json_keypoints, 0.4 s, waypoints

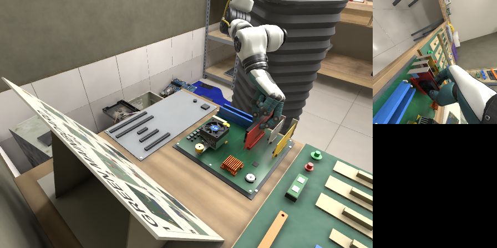R 522 -336 66, 34 -35 -87, 76 65 4, 6, tips 15 38 123, 23 59 125, 7 59 125, -10 43 56, -22 42 51. Base. Camera 966 -605 441, -77 12 -62, 14 99 1
{"arm": {"points": [480.7, -293.9, 169.9, 512.1, -344.8, 65.1, 532.0, -328.0, 66.1], "thumb": [15.0, 38.1, 123.0], "index": [23.2, 59.1, 125.1], "middle": [6.6, 59.3, 125.0], "ring": [-10.3, 43.1, 56.0], "little": [-22.2, 41.6, 50.7]}, "base": [0.0, 0.0, 0.000]}

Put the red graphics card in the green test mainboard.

{"arm": {"points": [480.5, -292.7, 163.5, 514.3, -341.7, 58.8, 529.5, -328.8, 59.6], "thumb": [23.4, 86.1, 88.0], "index": [17.9, 28.6, 108.5], "middle": [3.9, 30.5, 106.0], "ring": [-10.7, 42.6, 55.8], "little": [-21.8, 41.6, 50.6]}}
